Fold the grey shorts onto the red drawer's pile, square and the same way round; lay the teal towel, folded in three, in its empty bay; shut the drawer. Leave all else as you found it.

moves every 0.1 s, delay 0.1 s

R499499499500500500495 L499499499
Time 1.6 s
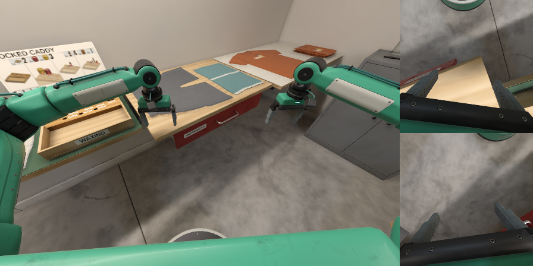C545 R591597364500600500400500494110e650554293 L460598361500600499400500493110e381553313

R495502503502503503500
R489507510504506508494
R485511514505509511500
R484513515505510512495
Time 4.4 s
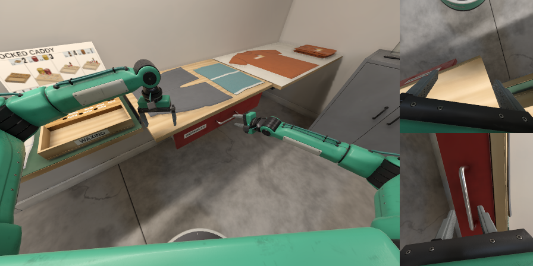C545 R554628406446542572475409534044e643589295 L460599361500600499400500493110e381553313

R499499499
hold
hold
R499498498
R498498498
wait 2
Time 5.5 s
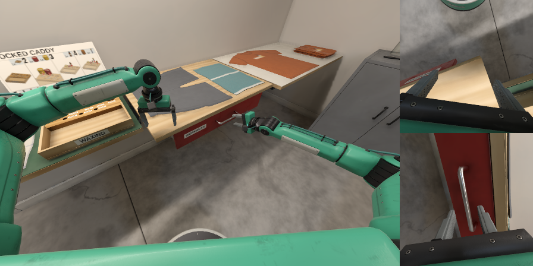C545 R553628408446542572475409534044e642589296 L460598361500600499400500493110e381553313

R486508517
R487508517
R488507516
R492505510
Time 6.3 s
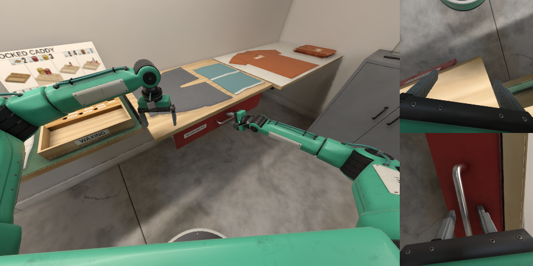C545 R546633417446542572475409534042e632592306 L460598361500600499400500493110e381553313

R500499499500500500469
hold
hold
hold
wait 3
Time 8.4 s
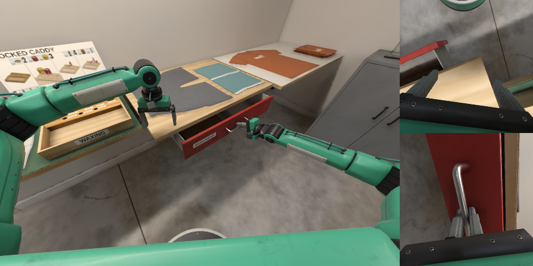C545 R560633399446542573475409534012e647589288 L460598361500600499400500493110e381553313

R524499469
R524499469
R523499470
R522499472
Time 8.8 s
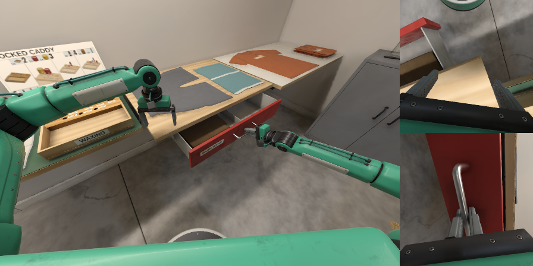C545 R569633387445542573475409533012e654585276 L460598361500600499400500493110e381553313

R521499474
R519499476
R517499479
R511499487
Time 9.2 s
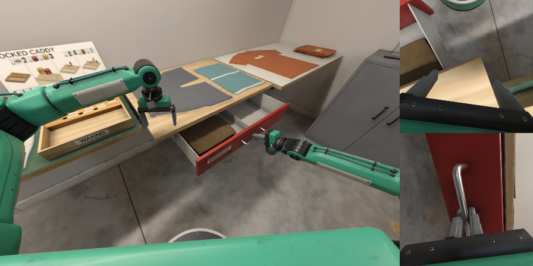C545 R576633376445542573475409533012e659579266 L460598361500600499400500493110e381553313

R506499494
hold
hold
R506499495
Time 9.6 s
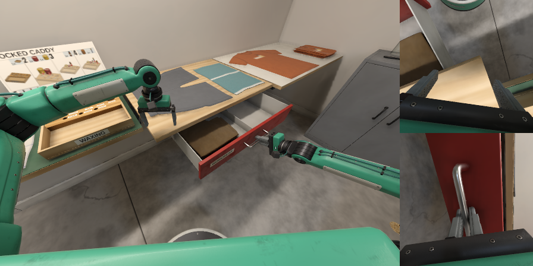C545 R578633373445542572475409533012e660577264 L460598361500600499400500493110e381553313

R509499490
R514499484
R516499481
R518499480
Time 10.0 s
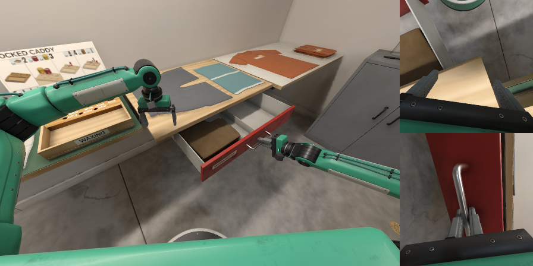C545 R581633369445542572475409533012e661575260 L460598361500600499400500493110e381553313

R517499480
R515499483
R513499487
R511499489
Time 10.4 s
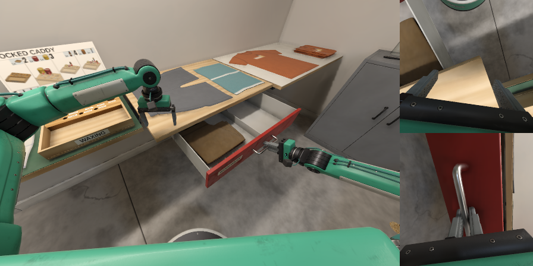C545 R586633363445542572475409533012e663571254 L460598361500600499400500493110e381553313

R511499489e501494489
R511499489
R511499490
R510499491
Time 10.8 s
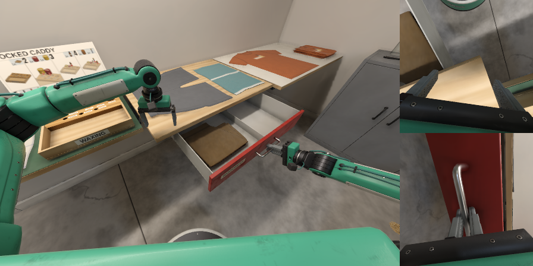C545 R589634359445542572475409533012e664569250 L460599361500600499400500493110e381553313

R510499492
R510499492
R510499492
R510499492
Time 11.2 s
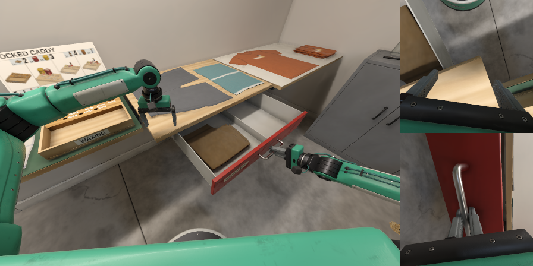C545 R591634356445542572475409533012e664567246 L460599361500600499400500493110e381553313

R511499492
R511499492e500501488
R511499492e500504485
R509499494
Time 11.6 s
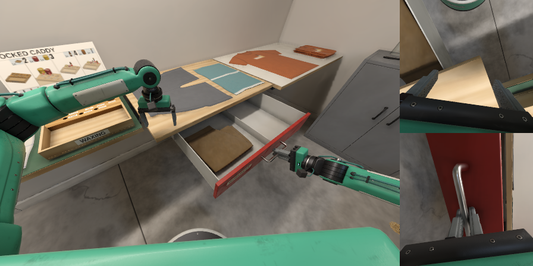C545 R594634352445542572475409534012e665566242 L460599361500600499400500493110e381553313

R507499497
hold
hold
R501499504
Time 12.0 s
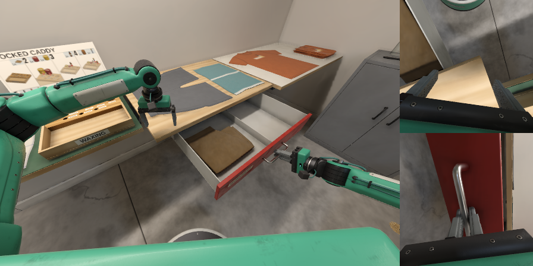C545 R595634351445542572475409534012e665566239 L460599361500600499400500493110e381553313

R498499508
R496499511
R495499512
R495499512
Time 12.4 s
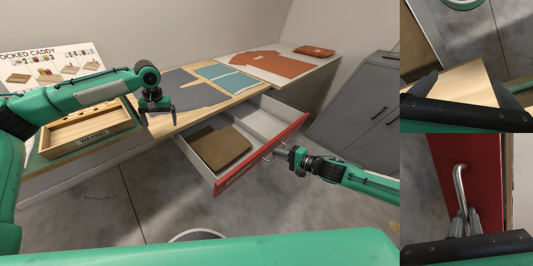C545 R592634354445542572475409533012e664567243 L460599361500600499400500493110e381553314

R496499511
R496499510
R496499510
R496499510
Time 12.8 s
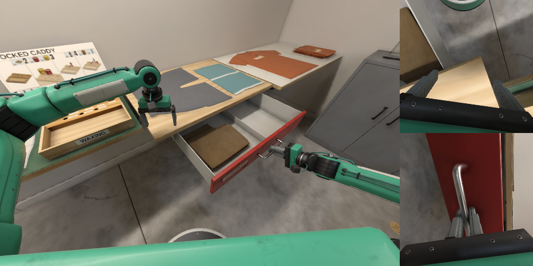C545 R590634358445542572475409533012e664568247 L460599361500600499400500493110e381553314

R496499509
R496499509
R496499509
R496499509
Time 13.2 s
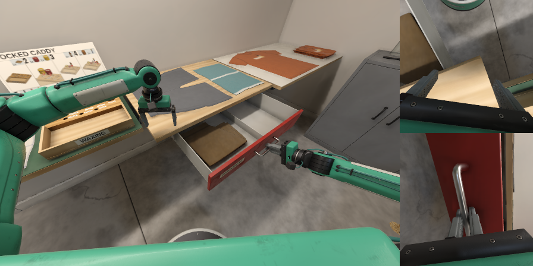C545 R587634361445542572475409534012e664570251 L460599361500600499400500493110e381553313

R495499510
R493499513
R491499515
R490499516
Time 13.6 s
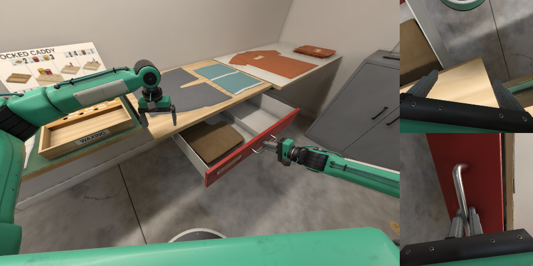C545 R585634365445542572475409534012e663571256 L460599361500600499400500493110e381553314

R490499517
R485499522e493512524
R480499530e490516531
R475499536e487518536
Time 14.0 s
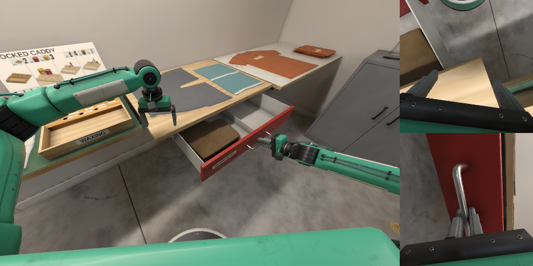C545 R579634372445542572475409534012e661573263 L460598361500600499400500493110e381553314

R474499537e485517537
R475499536e483516537
R475499535
R475499536
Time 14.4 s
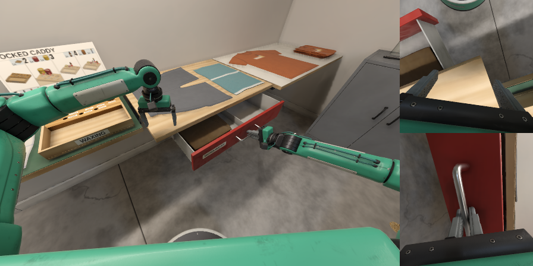C545 R569634386445542572475409534012e656579278 L460598361500600499400500493110e381553313

R474499536
R475499534
R477499532
R479499529
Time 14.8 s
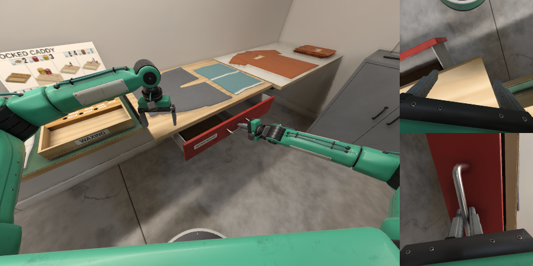C545 R559633400445542572475409534012e647582291 L460598361500600499400500493110e381553313

R481499527
R483499523
R485499520
R488499517
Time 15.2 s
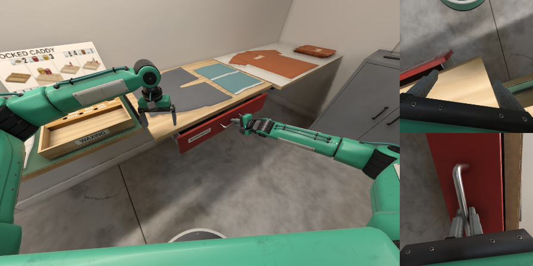C545 R551633410445542572475409534012e640584302 L460598361500600499400500493110e381553313

R489499514
R492499512
R493499509
R495499507e492496510
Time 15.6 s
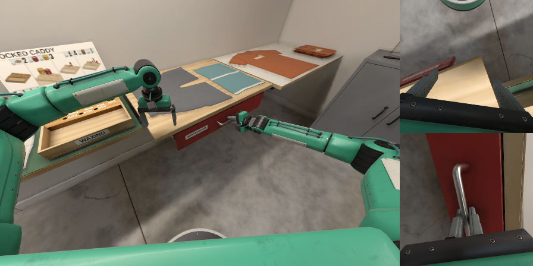C545 R547633415445542572475409534012e635584307 L460598361500600499400500493110e381553313

R496499505e494496508
R497499504e495499505
Re496502503
hold
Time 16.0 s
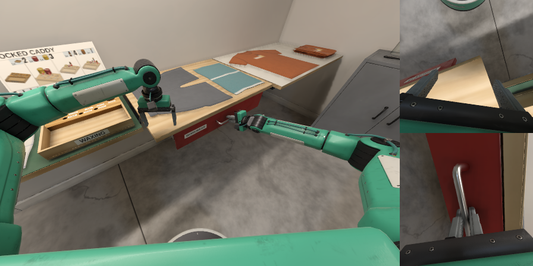C545 R546634417445542572475409534012e634583309 L460598361500600499400500493110e381553313

hold
R499499501500500500532
hold
hold
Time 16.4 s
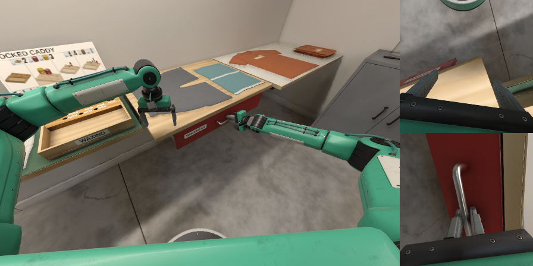C545 R546633417445542572475409534027e633583309 L460598361500600499400500493110e381553313

hold
hold
hold
R500497499
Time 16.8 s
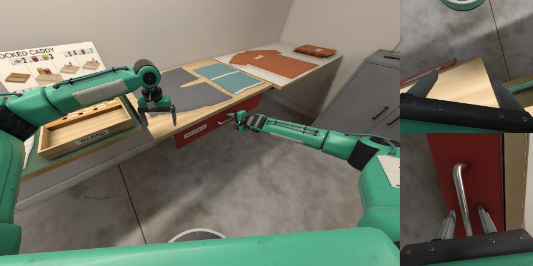C545 R546634417445542572475409534044e633583309 L460598361500600499400500493110e381553313

R505493492
R511489483
R516486476
R517485475 L500499499500500500497
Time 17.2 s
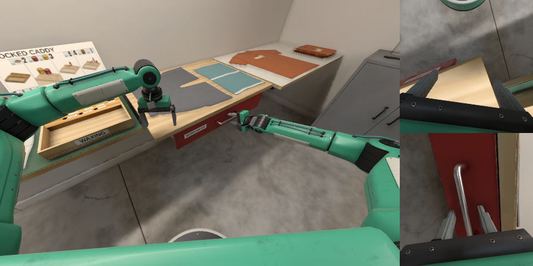C545 R549631413445542572475409534044e636582306 L460598361500600499400500493110e381553313

R513487479501496497500 L501498500500503500500
R506489485501491494500 L502497501500508500500
R502489491502488493500 L502497501500510500497
R503491492502489493500 L501497501500510500500
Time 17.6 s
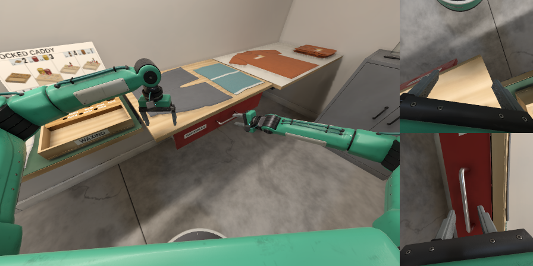C545 R554626405442544568468410530044e643572301 L460598361500600499400500500104e381553313

R505492493502490493500 L501497501501509500500
R505491492502490492503 L502496501501509500500
R507488491502488490500e476439515 L503495501500511500500
R507489489502486490500e482454508 L503495501500513500495
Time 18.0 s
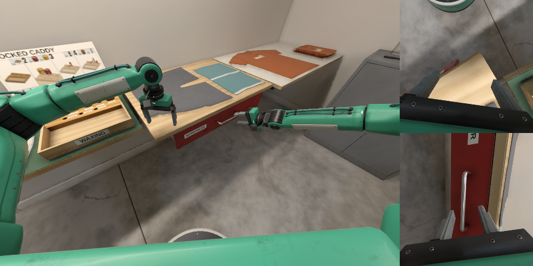C545 R556622403437548561454414521047e639547307 L461597362500600500401500514104e382553314

R507489489502486490500e491473501 L503496501500513500500
R507491488501486490500e499486496 L503496501500512500497
R507490489501486490500e501490495 L503495502500512500500
R506489489502485490500e501492496 L502495502500513500497
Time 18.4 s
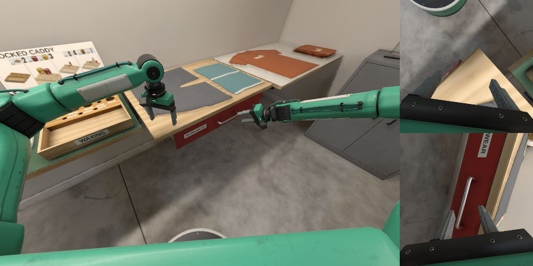C545 R559618398433556549440421508047e635533307 L463595363500600499405500532096e384552315

R506488489503485490500e501493496 L502496501500513500500
R507488489502485489500e501493496 L502496501500513500497
R507488489502485489500e500493497 L503495501501513500500
R507489489503485490503e499493498 L503495502501513500497
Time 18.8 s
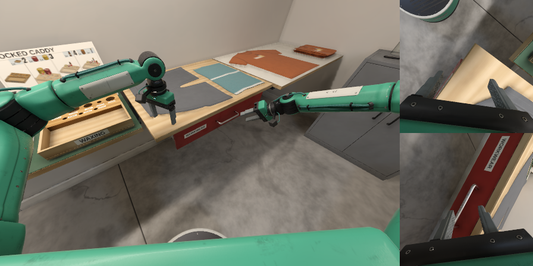C545 R562613394433565536429431491047e637530304 L464594364500600499413500549090e385552316

R507489489503486490500e498492498 L503496502500513500500
R508489489502486490500e498492498 L502496501500512500497
R508488489502485490500e497492499 L502496501500512500500
R508488489502485490500e497492499 L502495501500513500500
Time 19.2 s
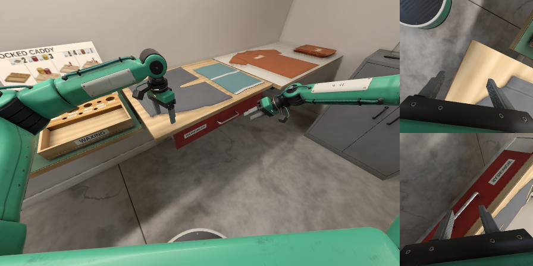C545 R565609390436573525423442473050e637526302 L465592365499600500424500565084e387551317

R507488489502485490500e496491500 L503495502500513500500
R507487489502486490500e497493500 L503495502500513500495
R507487489503485490500e499496499 L503495502500513500500
R508488489503485491500e501500499 L502495501500513500497
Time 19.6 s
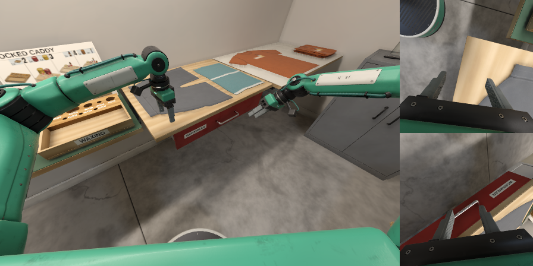C545 R569604386443581514423455455050e636522300 L467590366499600499438500578079e389550318

R508488490502486491500e502502499 L502495501501513499500
R508488490502486490503e502504500 L503496501501512499497
R508488490502485490500e501503500 L503496502500512500500
R509488490502485490500e501503500 L503495502500513501497
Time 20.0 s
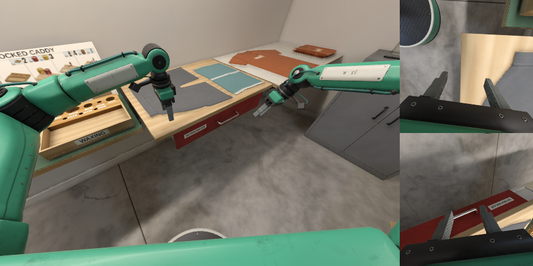C545 R573600382453588506430467437053e638522299 L468589367500600500453500588073e390550318

R509488490502485490500e501502500 L502495501500513500500
R509488490502486490500e502504500 L502495501500513500497
R508488490503486490500e502504500 L502496501500513500500
R509488490503485490500e502505501 L503496502501513500500
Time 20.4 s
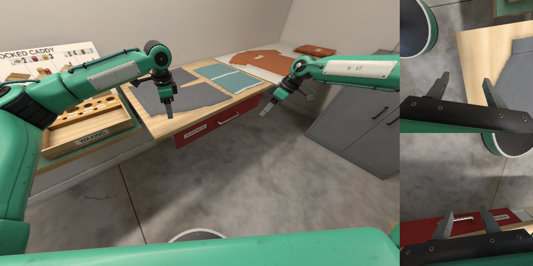C545 R577595378465594501441479422053e639523297 L469587368500600500471500596067e392549319

R509487490502485490500e502506501 L503496502501513500500
R509487491502486490503e500502501 L502495501500513500495
R509488491502486490500e499500501 L502496501500512500500
R508487491502485490500e499498500 L502495502500512500497
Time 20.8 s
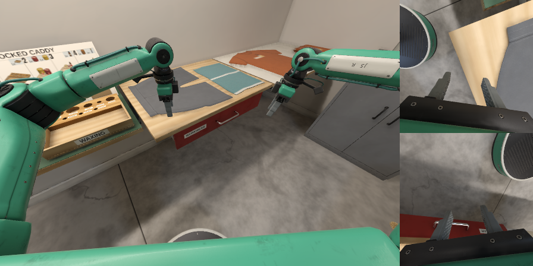C545 R581590374479598498456489411056e641525296 L471585369500600500490500599062e393548320

R509487491502485490500 L502495501500513500500
R509487491502486490500 L502495501500513500497
R509487491502486490500 L503496501500513500500
R507489493502488492500e500499499 L502496501500511500500
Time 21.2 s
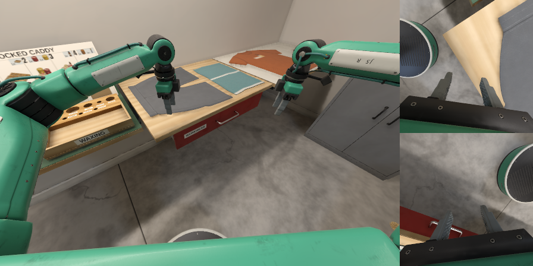C545 R585585371494600499475497403056e641523295 L472584370500600500508500600056e395548321

R504493496501493495500
hold
hold
hold
